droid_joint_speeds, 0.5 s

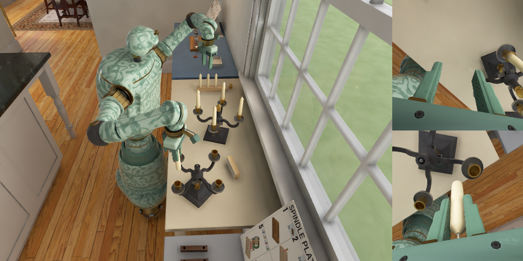R joints 138 67 -105 86 -132 142 -35, 472 -455 306, 1 1 -100, -2 -100 -2, 18. L joints 147 48 -104 110 -97 122 -106, 409 216 337, 0 0 -100, 82 -58 0, 44. Torso joints 265. Base. Camera 725 -1048 1023, -21 71 -68, 96 29 0

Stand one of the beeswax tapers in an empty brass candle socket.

[-0.09, 0.09, 0.02, -0.05, -0.02, -0.09, 0.14, 0.87, 0.00, 0.00, 0.00, 0.00, 0.00, 0.00, 0.00, 0.60, 0.000, 0.000, 0.000, 0.000]
